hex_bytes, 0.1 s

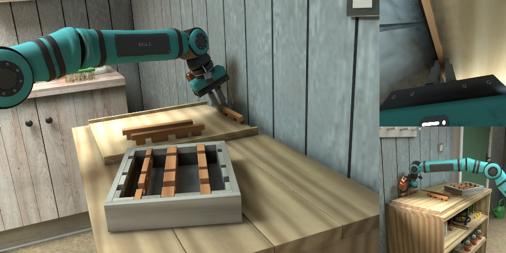R 78 307 1167, 37 92 13, -87 39 -31, 11. Camera 348, -2 30 95, 100 8 0

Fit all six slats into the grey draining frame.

8017EA7CA800800800FEE
